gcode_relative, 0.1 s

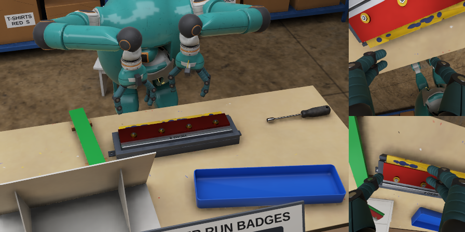R 549 -125 134, -1 1 -100, -28 96 1, 82, tips 0 -54 146, 12 45 146, -12 45 146. L 506 63 129, 0 0 -100, -40 -92 0, 82, tips 0 54 146, 12 -45 146, -12 -45 146. Base. Camera 1699 -270 1021, -76 18 -63, 23 97 -1

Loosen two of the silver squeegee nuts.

T1 G91 G1 X9.0 Y9.1 Z-6.5 A-0.1 B0.1 C-2.5 S63.1
T1 M100 (thumb) 0.0 2.3 -0.2
T1 M100 (index) 0.0 -6.2 -7.9
T1 M100 (middle) 0.0 -6.2 -7.9
T2 G91 G1 X11.7 Y9.5 Z-6.3 A0.0 B0.1 C-4.6 S63.9
T2 M100 (thumb) 0.0 -3.0 0.8
T2 M100 (index) 0.0 6.0 -6.8
T2 M100 (middle) 0.0 6.0 -6.8
